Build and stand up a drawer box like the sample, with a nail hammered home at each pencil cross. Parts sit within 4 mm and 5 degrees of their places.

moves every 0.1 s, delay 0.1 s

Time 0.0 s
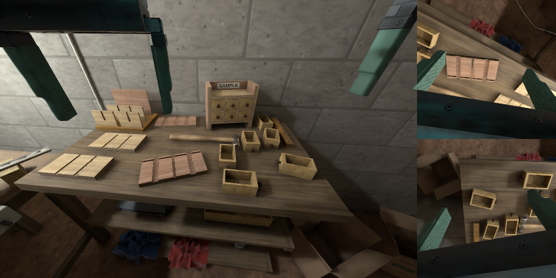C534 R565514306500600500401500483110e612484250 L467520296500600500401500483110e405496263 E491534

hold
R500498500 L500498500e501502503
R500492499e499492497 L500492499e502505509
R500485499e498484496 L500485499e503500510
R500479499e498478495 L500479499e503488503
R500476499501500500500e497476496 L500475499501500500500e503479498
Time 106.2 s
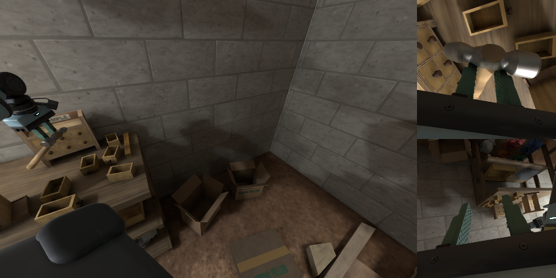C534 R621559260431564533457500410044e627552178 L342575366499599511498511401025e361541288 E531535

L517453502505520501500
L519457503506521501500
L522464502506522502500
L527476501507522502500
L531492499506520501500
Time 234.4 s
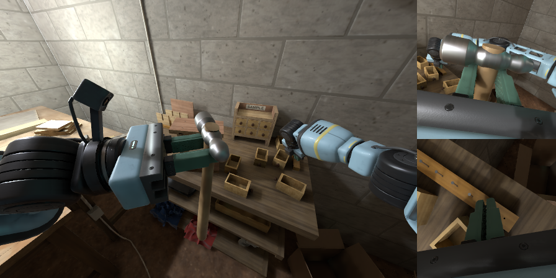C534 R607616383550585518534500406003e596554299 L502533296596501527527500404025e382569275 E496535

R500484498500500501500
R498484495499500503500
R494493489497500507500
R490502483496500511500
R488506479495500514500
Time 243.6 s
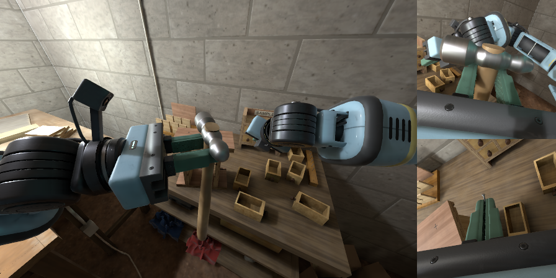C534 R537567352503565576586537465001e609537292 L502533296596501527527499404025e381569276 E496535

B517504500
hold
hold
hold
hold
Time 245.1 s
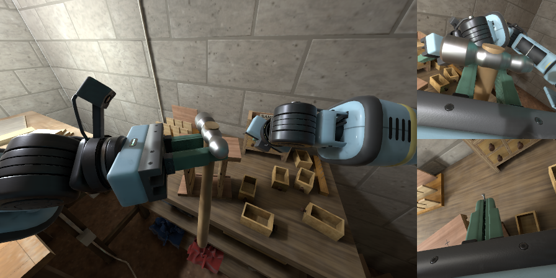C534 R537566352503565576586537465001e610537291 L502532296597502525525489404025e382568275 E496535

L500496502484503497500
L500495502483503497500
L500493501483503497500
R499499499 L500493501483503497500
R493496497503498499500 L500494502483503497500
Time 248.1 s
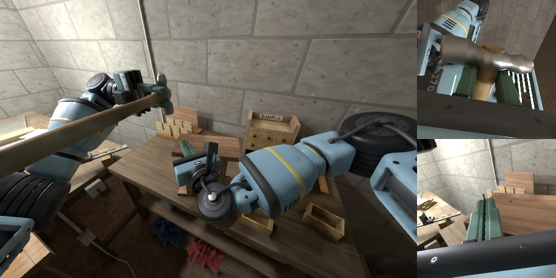C534 R477562340456498590590500544001e573538306 L470528337591498460498400501025e409563291 E496535

R504502502496500499500
R503504501497500499500
R501504501498500499500
hold
R500500500
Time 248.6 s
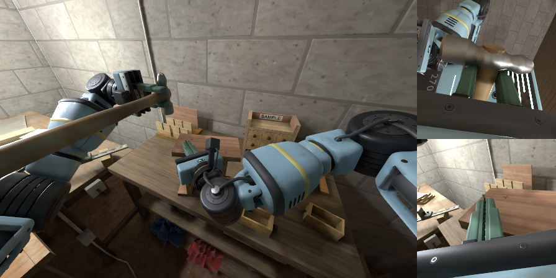C534 R478564341456504590590501544001e575538306 L470528337591498460498400501025e409563291 E496535

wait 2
R502499498
R503500497501500501500
hold
R500502499
R500502499
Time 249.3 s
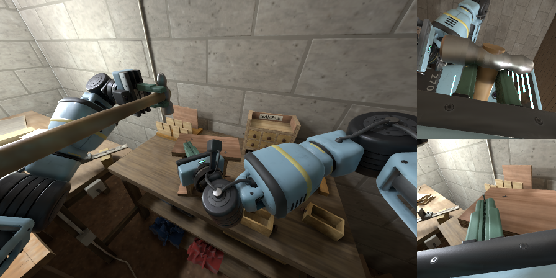C534 R479564340456502590590502544001e575538306 L470528337591498460498400501025e408564291 E496535

R500502499
R500501500
R500501500
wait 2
R500500500500500500500 L506508498
R500499500501500500500 L512517496
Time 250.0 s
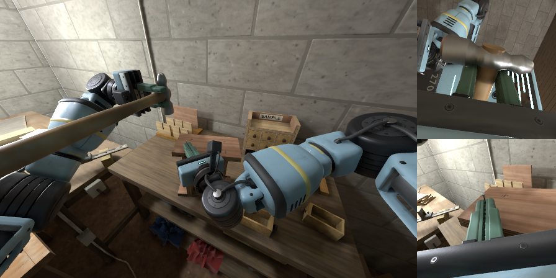C534 R479564340456502590590502544001e575539306 L471530337591498460498400501025e409565291 E496535

R501499501504500502500 L516523494
R501499501506500503500e498504501 L516523493
R500501500505500502500 L514520494e500515495
R500501500 L510515495
L505507497
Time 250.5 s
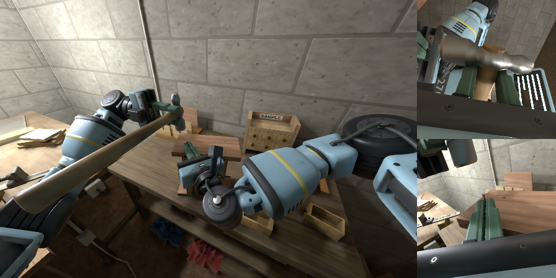C534 R479564341456494590590501544001e574540306 L478541334591498460498400501025e409574289 E496535

L502504499499500501500
hold
hold
L505495501
L511491502500500501500
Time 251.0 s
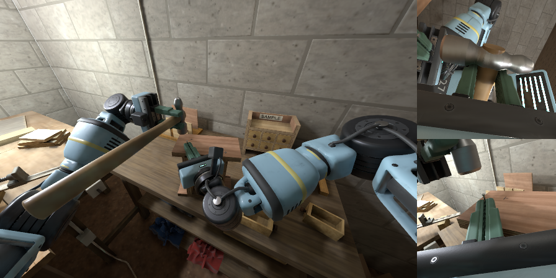C534 R479564341456494590590501544001e574540306 L480541334591498460499400502025e410574289 E496535

L509493502
L503495501
L500489500
L499487499
L500524500
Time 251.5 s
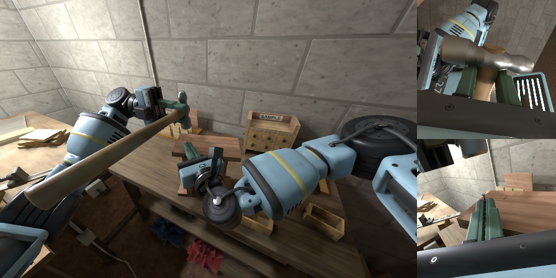C534 R479564341456494590590501544001e574540306 L482537334591499460500400501025e412571291 E496535

L500555501e497528489
L500514501e498506498
L499457500e501476509
L501486499e500491503
L501541500e499521492
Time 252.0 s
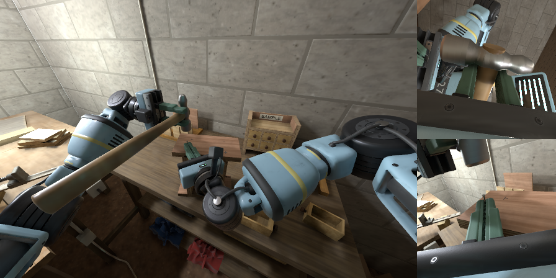C534 R479565341456494590590501544001e574541306 L482541335591500460500400500025e411573290 E496535

L499526501e499515495
L499475500e500487505
L501469499
L501486499
hold
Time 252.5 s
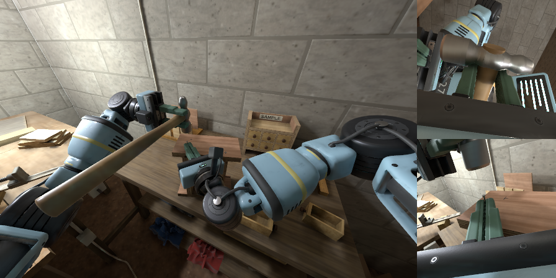C534 R479565341456494590590501544001e574541306 L482541334591500460500400501025e411573290 E496535

hold
hold
hold
L501464501499501500500
L500443501
L501506500500500500500e498502499
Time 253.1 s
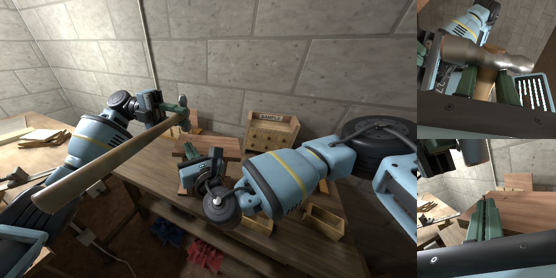C534 R479564341456494590590501544001e574540306 L482531335591498459499400502025e413565293 E496535

L501594503e492552481
L498576503
L498491499499500500500
L502468499
L502476499
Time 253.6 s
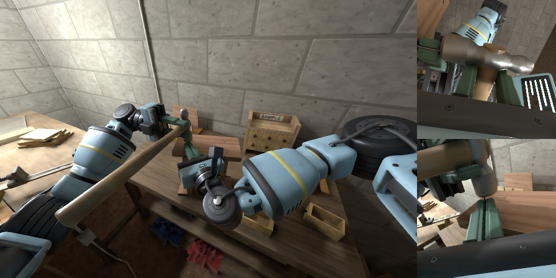C534 R479564341456494590590501544001e574540306 L482543335591499459500400502025e411574290 E496535

L500495500
hold
hold
hold
R500501500500500500512
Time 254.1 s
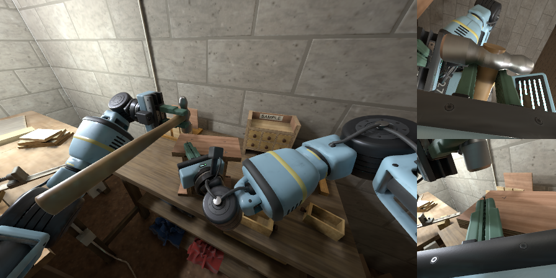C534 R479564341456494590590501544001e574540306 L482542335591499459500400503025e412574290 E496535

hold
hold
hold
hold
hold
R503497494
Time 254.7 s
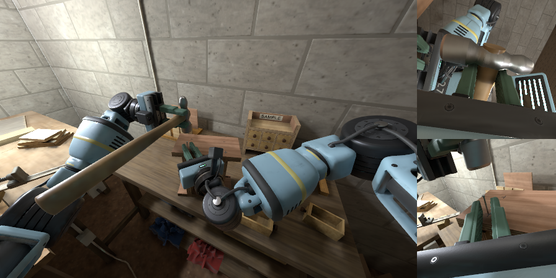C534 R479565341456494590590501544013e574541306 L482542335591499459500400503025e412574290 E496535

R507495489499500500500
R514497493495502499500
R519500501492503497500
R519501507491503496500
R516502508492503497500
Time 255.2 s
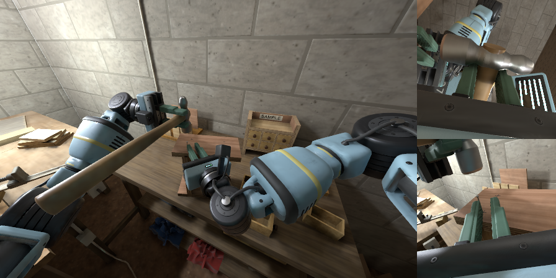C534 R486564339458503591591502542013e581537304 L482542335591499459500400503025e412574290 E496535

R511505505494502498500
R507508503496501498500
R503507501
R501505501
R500505500
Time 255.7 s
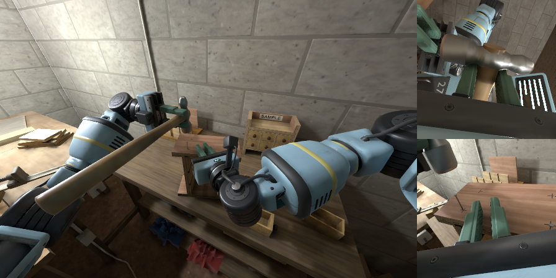C534 R490566341461511591592502539013e584537303 L482542335591499459500400503025e412574290 E496535

R500507500
R500508500
R500509500
hold
R500510500
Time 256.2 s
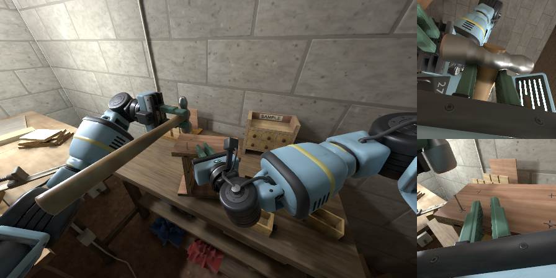C534 R490566342461509592592503539013e584538304 L482542335591499459500400502025e412574290 E496535

hold
hold
R500511500
R500513500
hold
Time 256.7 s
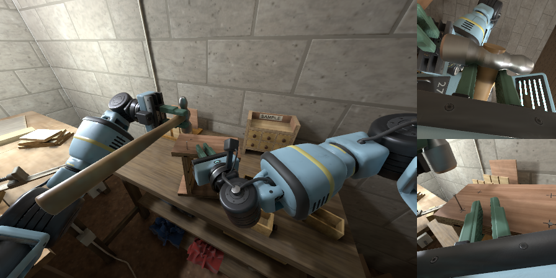C534 R490566342461508592592503539013e584538304 L482542335591499459500400502025e412574290 E496535

hold
L500500503494500503500
L499500505490500505500
L499499504493500503500
L500499502497500501500
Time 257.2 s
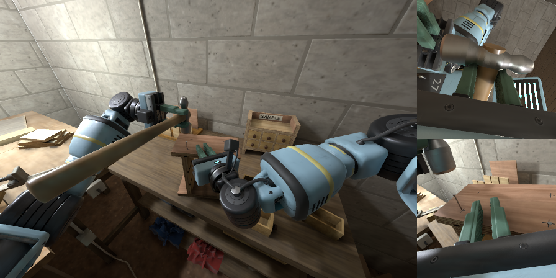C534 R490566342461507592592503539013e584539304 L482542336591499460504401512025e412573290 E496535

hold
L500500501
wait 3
L499501502
hold
hold
